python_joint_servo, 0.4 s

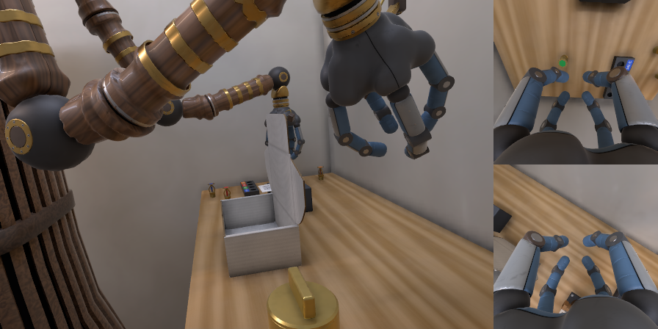R joints 35 7 -9 112 32 -94 89, 661 -364 257, 53 31 -79, -13 -89 -43, 46, tips 0 -33 179, 33 0 179, 0 33 179, -33 0 179. L joints -6 20 16 86 -6 -105 35, 677 305 131, 0 0 -100, -70 -71 0, 45, tips 0 33 179, 32 0 179, 0 -32 179, -32 0 179. Torso joints 617. Base. Camera 375 -749 319, 14 97 -19, 98 -16 -11
right.servo_j([0.611, 0.122, -0.165, 1.962, 0.553, -1.649, 1.551])
right.gripper.move(0.046)
right.move_thumb(0.000, -0.033, 0.179)
right.move_index(0.033, 0.000, 0.179)
right.move_middle(0.000, 0.033, 0.179)
right.move_ring(-0.033, 0.000, 0.179)
left.servo_j([-0.108, 0.345, 0.283, 1.506, -0.098, -1.833, 0.607])
left.gripper.move(0.045)
left.move_thumb(0.000, 0.033, 0.179)
left.move_index(0.032, 0.000, 0.179)
left.move_middle(0.000, -0.032, 0.179)
left.move_ring(-0.032, 0.000, 0.179)
torso.move(0.617)
base.move(0.000, 0.000, 0.000)

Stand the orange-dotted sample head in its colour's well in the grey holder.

right.servo_j([0.613, 0.119, -0.163, 1.966, 0.555, -1.651, 1.549])
left.servo_j([-0.110, 0.341, 0.283, 1.515, -0.098, -1.835, 0.608])
left.move_index(0.033, 0.000, 0.179)
left.move_middle(0.000, -0.033, 0.179)
left.move_ring(-0.033, 0.000, 0.179)
base.move(0.037, 0.044, -0.049)
